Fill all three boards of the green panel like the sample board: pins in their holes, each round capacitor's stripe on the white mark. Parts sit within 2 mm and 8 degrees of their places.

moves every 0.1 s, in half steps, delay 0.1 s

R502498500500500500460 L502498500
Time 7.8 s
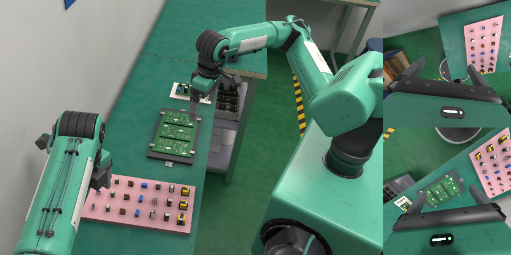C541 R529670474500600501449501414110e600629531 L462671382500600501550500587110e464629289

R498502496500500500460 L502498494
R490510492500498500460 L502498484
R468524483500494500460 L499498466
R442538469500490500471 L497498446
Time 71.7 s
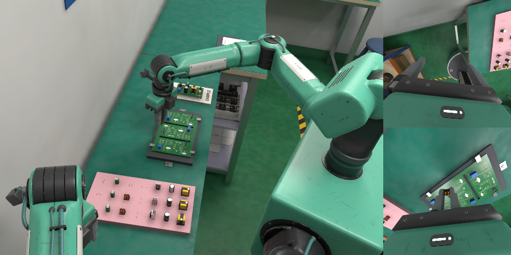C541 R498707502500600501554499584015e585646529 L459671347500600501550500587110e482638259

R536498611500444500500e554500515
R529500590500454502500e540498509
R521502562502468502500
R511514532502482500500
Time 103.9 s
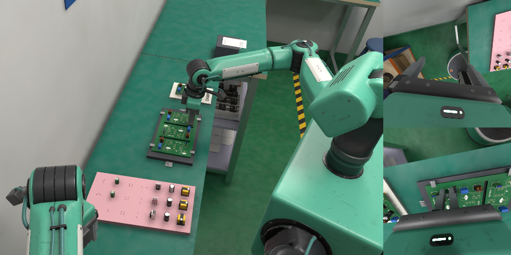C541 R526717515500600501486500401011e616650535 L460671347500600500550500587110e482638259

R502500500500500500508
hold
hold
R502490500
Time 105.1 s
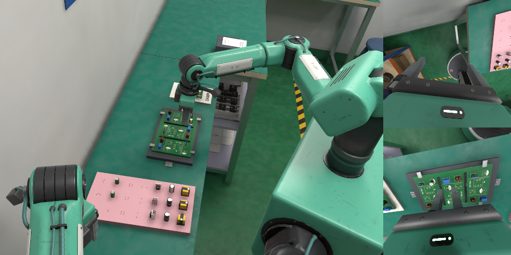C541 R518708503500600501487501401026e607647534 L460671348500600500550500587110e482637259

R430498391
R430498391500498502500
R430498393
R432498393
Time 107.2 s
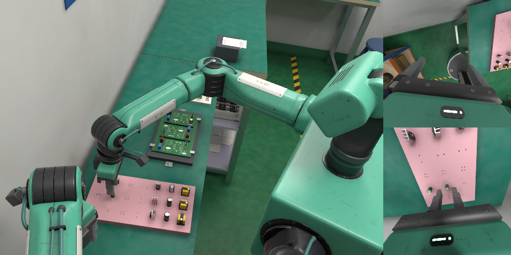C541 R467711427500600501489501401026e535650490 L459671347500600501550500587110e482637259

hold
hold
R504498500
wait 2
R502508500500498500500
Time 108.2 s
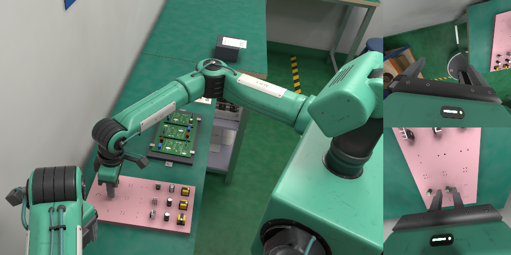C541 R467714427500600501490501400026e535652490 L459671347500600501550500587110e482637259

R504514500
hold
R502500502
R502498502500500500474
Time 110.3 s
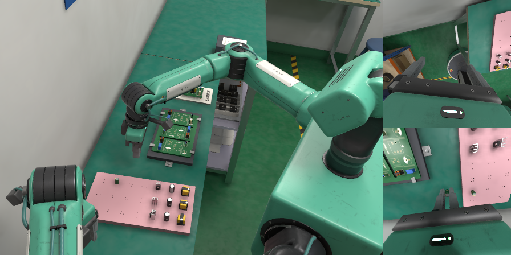C541 R483707462500600501490501401011e557648513 L459671347500600501550500587110e482637259

R556498625e591498555
R558498625e593502549
R556498623500502500500e591502541
R554500617e585500533
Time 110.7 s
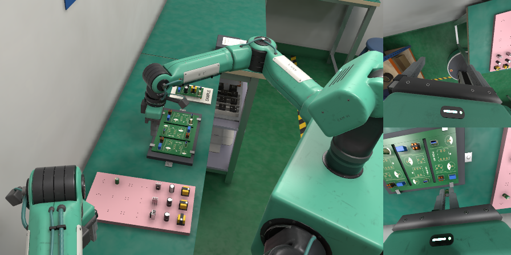C541 R495706489501600500489500401011e577647526 L459671347500600501550500587110e482637259

R544498595
R533500567
R519512536
R508524514
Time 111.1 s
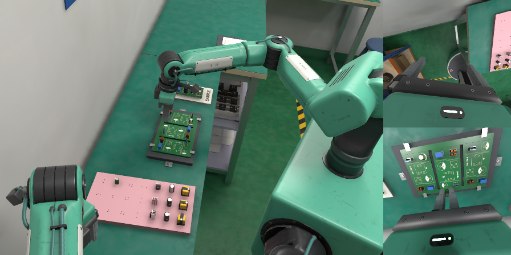C541 R503707507501600500488500401011e592647531 L460671347500600501550500587110e482638259

R502530502
R502526500
R502514500
hold
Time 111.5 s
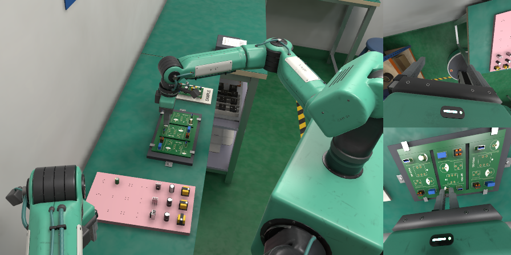C541 R503713508501600500488500401011e593649531 L459671347500600500550500587110e482638259

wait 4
R500498498
hold
hold
hold
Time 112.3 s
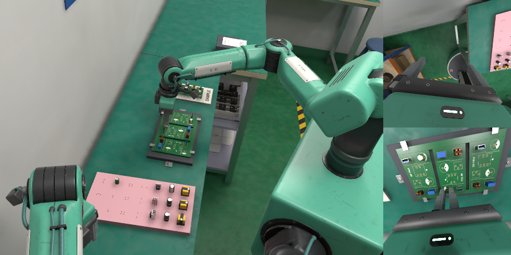C541 R503713508501600500488500401011e593650531 L459671347500600500550500587110e482638259

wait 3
R502504498
R502508498
R502508500
R502506500
R502504500
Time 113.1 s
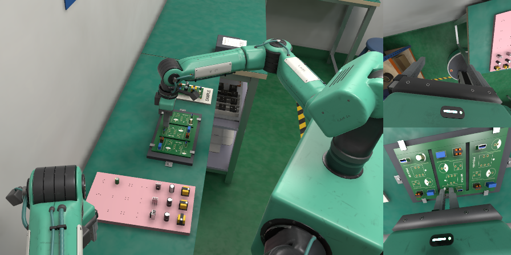C541 R503715507501600500488500401011e592650531 L459671347500600500550500587110e482638259

R502504500
R502504500
R502506498
R502504500
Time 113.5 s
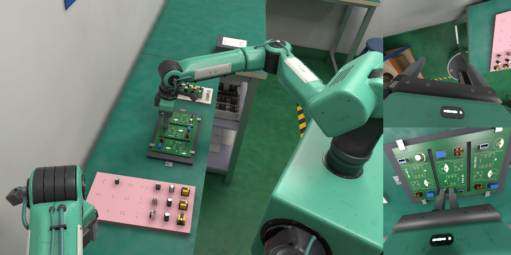C541 R503716508501600500488500401011e592651531 L459671347500600500550500587110e482638259

hold
hold
R502500500500498500510
R502500500500498500508
hold
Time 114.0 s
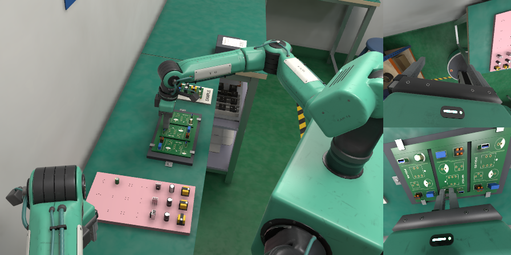C541 R503716508501600500489500401012e592651531 L459671347500600501550500587110e482638259

hold
R502490498
R502478498
R500466498500502500500
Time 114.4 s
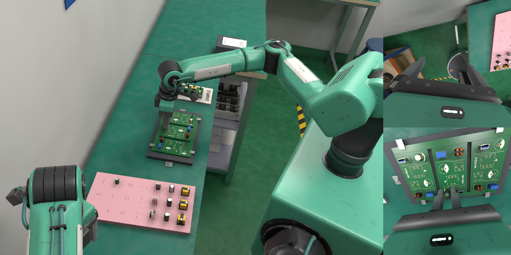C541 R503716507501600500489500401019e592651531 L459671347500600500550500587110e482638259

R500456494500504500500
R490460476500516500500
R477478452500532500500
R463494425500550500507e440494481
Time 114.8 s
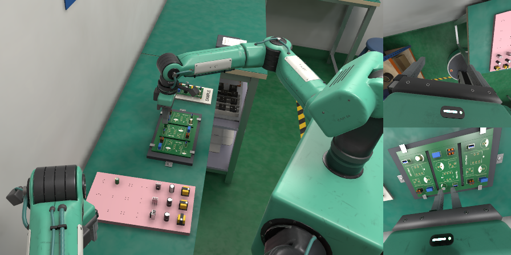C541 R501708504501600500480500402019e591648531 L460671347500600500550500587110e482638259

R452500401500564500500e422496471
R446498391500570500500e411500463
R444498387500574500500e409502455
R444498389500576502500
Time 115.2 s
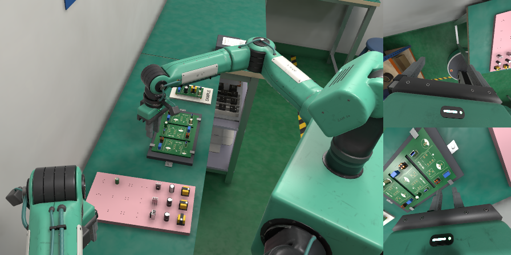C541 R490708483501600500438501422026e576647525 L459671347500600500550500587110e482638259

R446498389500574502500
R446498387500574500500
R446498387500576500500
R448500395500572500500
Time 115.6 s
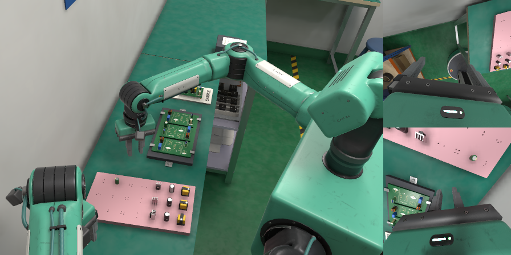C541 R478708459501600501406501467026e557648513 L459671347500600500550500587110e482638259

R455502407500562502500
R467508431500546502500
R481512460500528502500
R494512484498514502500
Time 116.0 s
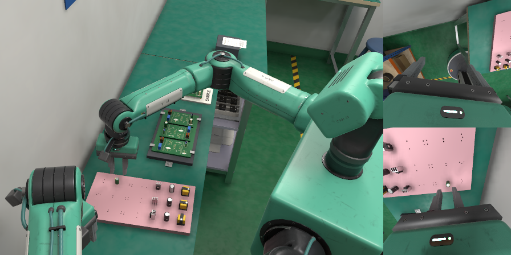C541 R469709441501600501400501507026e542649499 L459671347500600501550500587110e482638259

hold
hold
hold
hold
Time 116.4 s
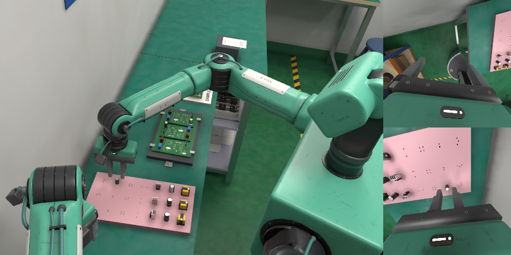C541 R468711439500600500401500511026e541650498 L459671347500600500550500586110e482638259

hold
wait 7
R504498502
hold
hold
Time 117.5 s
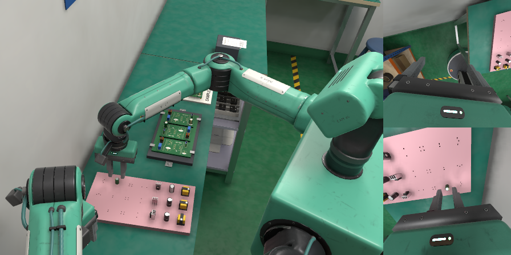C541 R468711440500600500401500510026e541650498 L459671347500600501550500587110e482638259

hold
R502508500
R502518500500502500500
R504528500
R504530500
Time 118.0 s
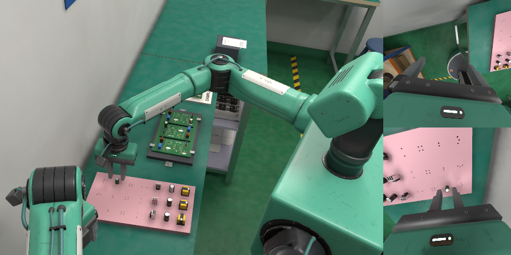C541 R468713440500600500401500511026e541651498 L459671347500600501550500587110e482638259

R504524500
R502514500
hold
hold
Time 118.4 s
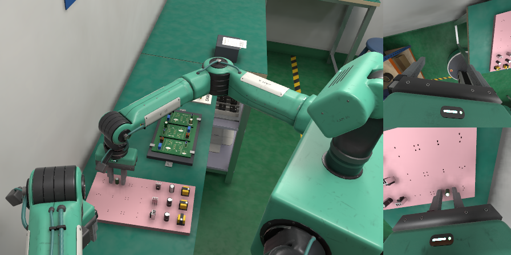C541 R468718439500600500401500511026e541654497 L459671347500600501550500587110e482638259

R502498502500500502474
hold
hold
hold
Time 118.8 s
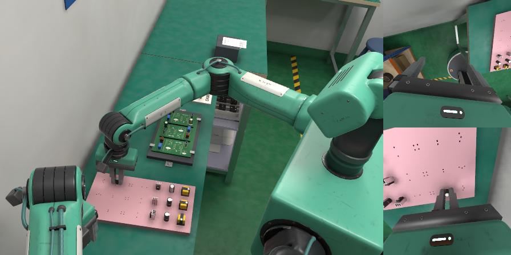C541 R468718440499600500401499511011e541654498 L459671347500600501550500587110e482638259

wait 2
R502486500
R502470500
R504450500
R506440504500496500500
R518452514500486500500
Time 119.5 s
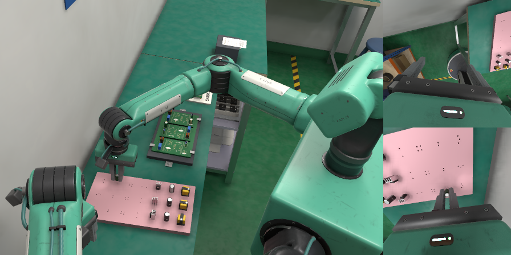C541 R468713440499600501401499511011e541651498 L459671347500600501550500587110e482638259

R536476525500470500500
R565494545500448500500
R587498563500428500500e571494571
R601498570500416498500e587492575
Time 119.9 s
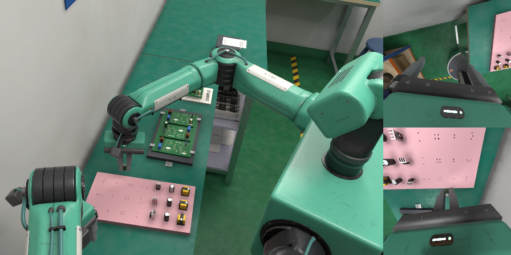C541 R476706445499600501401499489011e548648505 L459671347500600501550500587110e482638259

R607498574500410498500
R607500574500410498500
R605498576500410498500
R603498572500414498500
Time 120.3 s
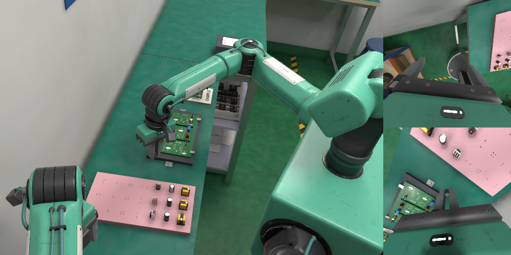C541 R497706460499600500427500431011e568647521 L459671347500600501550500587110e482638259

R597498566500420498500
R575500553500438498500
R551504537500458500500
R524518518500478500500e526502508
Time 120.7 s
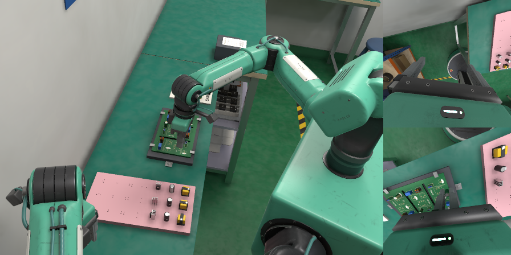C541 R517706474500600500476500403011e590647531 L460671347500600501550500587110e482638259

R510530506
R504532500502498500500
R502526498
R502512500500500500500
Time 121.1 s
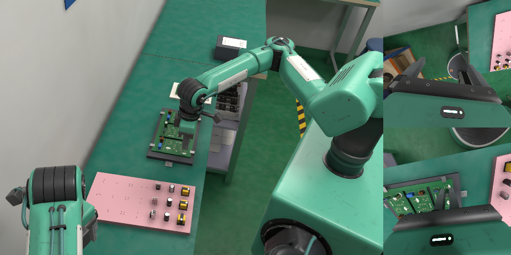C541 R520712477501600500486500401011e594649532 L459671347500600501550500587110e482637259

R502502500
hold
hold
hold
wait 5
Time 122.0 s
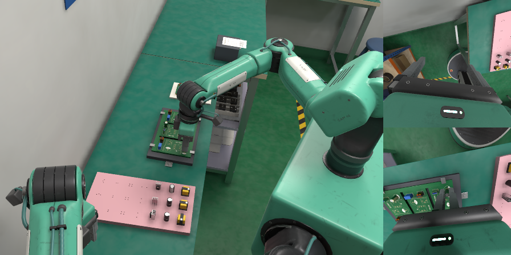C541 R520713476501600500486500401011e594650532 L459671347500600501550500587110e482637259

R502504500
R500508500
R500508500
R502506500
R502504500
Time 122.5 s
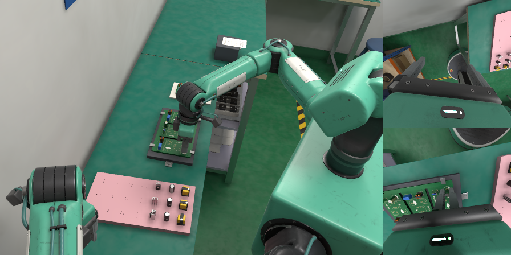C541 R520715476501600500486500401011e593650531 L459671347500600500550500587110e482637259

R502504500
R502506500
R502506500
R502504500
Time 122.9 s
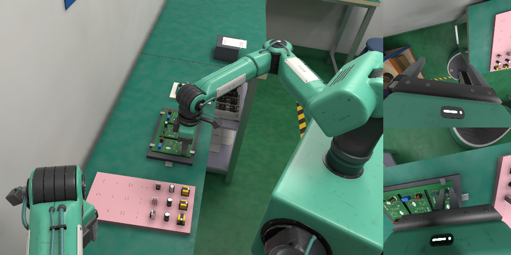C541 R520716476501600500486501401011e593651531 L459671347500600501550500587110e482637259

hold
hold
R502500500500502500510
R502500500500502500508
hold
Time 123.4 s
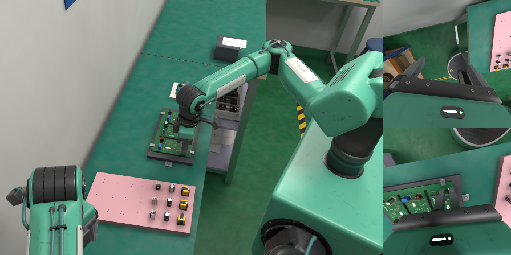C541 R520717476501600501485501401021e593651531 L459671347500600501550500587110e482637259

hold
R502492500
R502480500
R502466500
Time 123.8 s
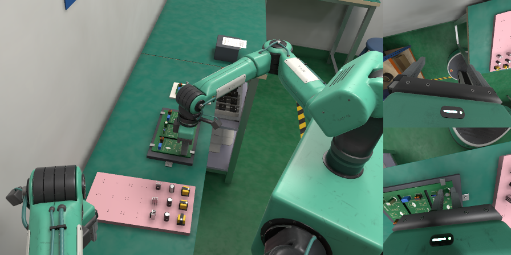C541 R520716476501600500485501401019e593651531 L459671347500600500550500587110e482637259

R502454498
R500460486500510500500
R495478466500528500500
R489492438500550500510
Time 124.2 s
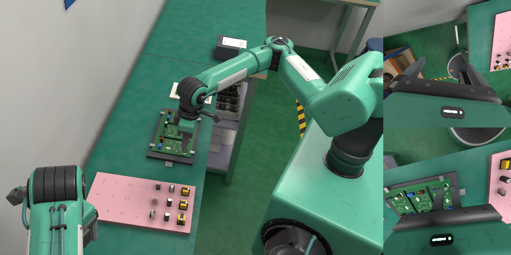C541 R519708474501600501479501402019e593648531 L460671347500600500550500587110e482637259

R483498410500572500500e422498475
R480498390500586500500e405498463
R480498380500594500500e399500454
R478498378500598500500
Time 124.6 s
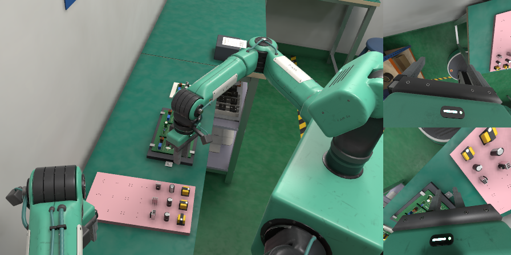C541 R515708455501600501431501427029e578647526 L459671347500600500550500587110e482638259

R478498382500598502500
R480500390500590502500
R484504404498578502500
R489510428498560500500
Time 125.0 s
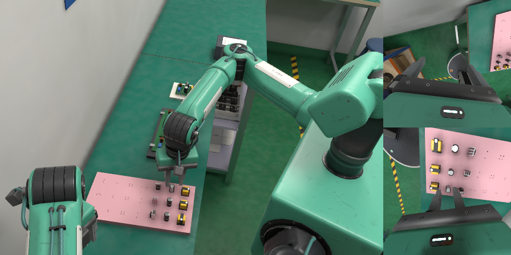C541 R510708430500600501401500487029e556648513 L459671347500600500550500587110e482638259

R495514460500536500500
R500512484500516502500
hold
hold
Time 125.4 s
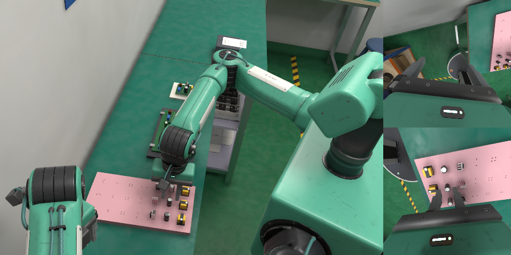C541 R509711422499600501401499510029e548651505 L459671347500600501550500587110e482638259

hold
hold
R502510500
R502520500
R502528502
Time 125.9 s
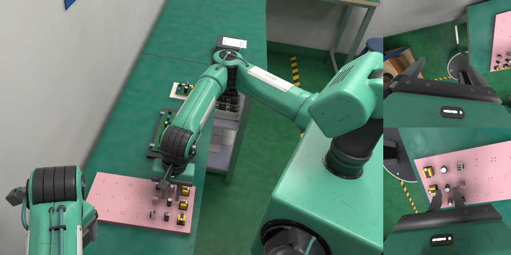C541 R509712422499600501401499510029e548652506 L459671347500600501550500587110e482638259

R502528502
R504522502
R502514500
R502506500
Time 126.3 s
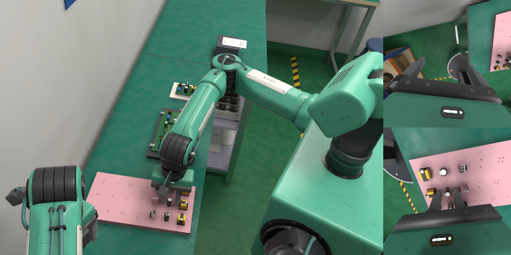C541 R509718422499600501401499510029e548655505 L459671347500600501550500587110e482638259

hold
hold
R502498502500500500471
hold
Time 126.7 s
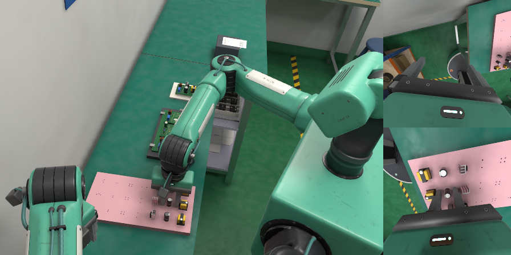C541 R509719422499600501401499510029e548656505 L459671347500600501550500587110e482638259

hold
hold
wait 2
R504486500
R502468500
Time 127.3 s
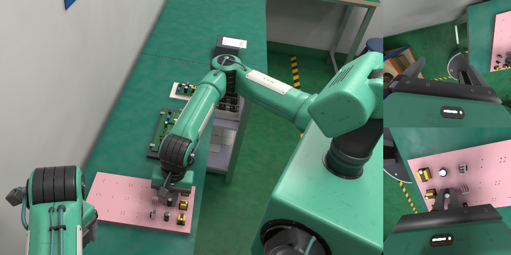C541 R509718422499600501401499510014e548655505 L459671347500600501550500587110e482638259

R502448502
R502438506500502500500
R504454526500514500500e518470520
R509480552500530500500e537484533
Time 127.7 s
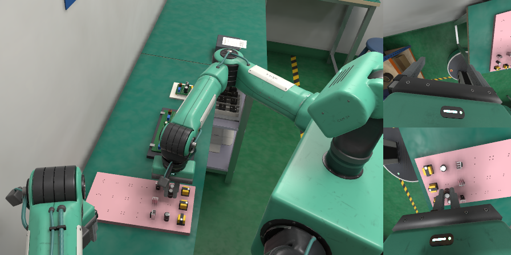C541 R509708423499600501401499512014e548650506 L459671347500600501550500587110e482638259

R511496588500548500500e563496553
R514500616500562500500e587502567
R514500630500570500500e599498568
R514498632500572500500
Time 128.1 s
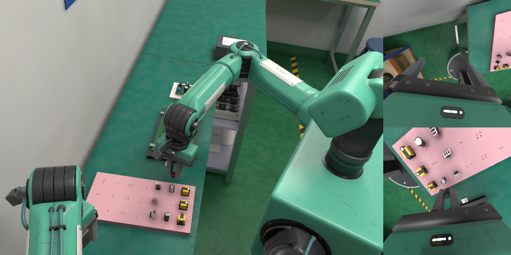C541 R511707443499600501412499548014e562648517 L459671347500600501550500587110e482638259

R514498632500572500500
R514498630502572500500
R514500632502572500500
R514500634502574500500
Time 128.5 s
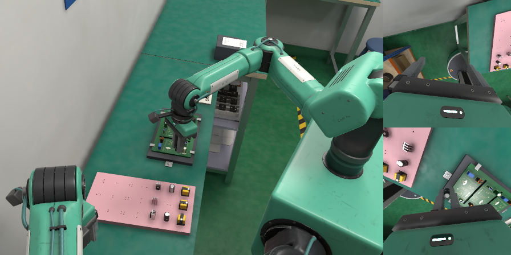C541 R513706472500600501451499587014e584648528 L459671347500600501550500587110e482638259

R514500630500572500500
R514498624502568500500e566496515
R512498598502554500500e546492509
R507500568502538500500
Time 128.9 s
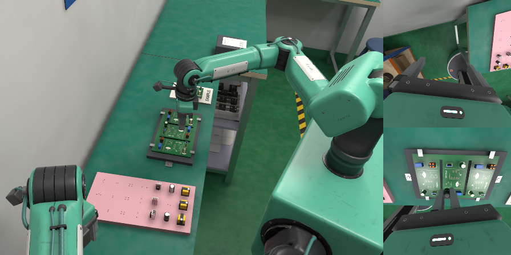C541 R516707499500600501500499600014e601648533 L460671348500600501550500587110e482638259

R505514536502520500500
R502528512
R502530502
R502524498
